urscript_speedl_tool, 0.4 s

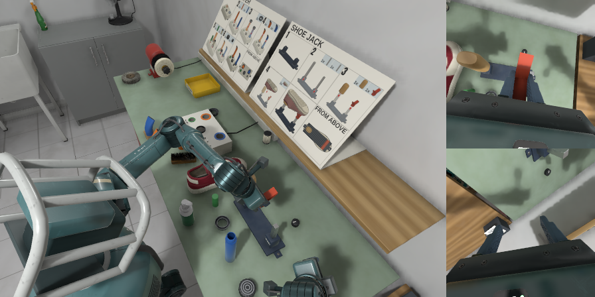R 239 691 217, 47 78 42, -22 -35 91, 78. L 125 704 455, 52 82 23, 42 -1 -91, 23. Base. Camera 1749, 0 72 69, 100 0 0

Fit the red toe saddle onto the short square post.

speedl(in_tool([0.036, 0.062, 0.077, -0.32, 0.40, 0.89]), a=5) # right
rq_move(73) # right
speedl(in_tool([-0.011, 0.095, 0.140, 0.05, 0.00, -0.06]), a=5) # left
rq_move(254) # left
set_base([0.000, 0.000, 0.000])
